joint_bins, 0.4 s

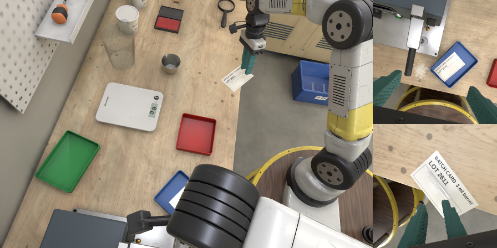R joints 43 27 -17 95 5 69 -86, 348 -536 60, -14 28 -95, 42 -85 -32, 26. L joints -17 8 -2 86 -9 88 16, 509 101 342, 0 0 -100, 0 -100 0, 110. Camera 557 133 863, -2 -42 -91, -98 -17 10

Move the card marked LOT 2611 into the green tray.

145 146 124 103 153 166 148 60 128 128 128 128 128 128 128 255
